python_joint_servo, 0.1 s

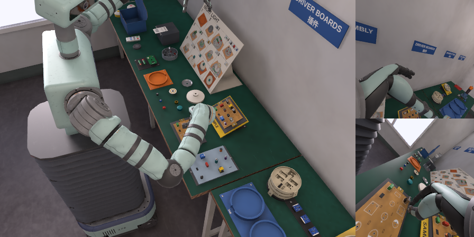R joints 45 46 -47 99 101 -67 -24, 456 -96 60, 5 8 -100, 8 99 8, 0, tips 14 34 102, 14 48 103, 6 37 59. L joints 78 65 -35 104 112 -59 92, 521 79 496, -9 -89 -44, -100 10 1, 81, tips 13 10 103, 18 -89 104, 3 -89 105. Torso joints 254. Base. Camera 143 -865 1056, 19 62 -76, 95 -31 -1
right.servo_j([0.777, 0.803, -0.814, 1.733, 1.770, -1.168, -0.426])
right.gripper.move(0.000)
right.move_thumb(0.014, 0.034, 0.102)
right.move_index(0.014, 0.048, 0.103)
right.move_middle(0.006, 0.037, 0.059)
left.servo_j([1.367, 1.141, -0.604, 1.820, 1.953, -1.022, 1.611])
left.gripper.move(0.081)
left.move_thumb(0.013, 0.010, 0.103)
left.move_index(0.018, -0.089, 0.104)
left.move_middle(0.003, -0.089, 0.105)
torso.move(0.254)
base.move(0.000, 0.000, 0.000)

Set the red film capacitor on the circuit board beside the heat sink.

right.servo_j([0.612, 0.925, -0.742, 1.956, 1.353, -1.031, -0.070])
right.gripper.move(0.008)
right.move_thumb(0.012, 0.025, 0.104)
right.move_index(0.013, 0.054, 0.105)
right.move_middle(0.006, 0.037, 0.062)
left.servo_j([1.367, 1.139, -0.605, 1.817, 1.953, -1.022, 1.609])
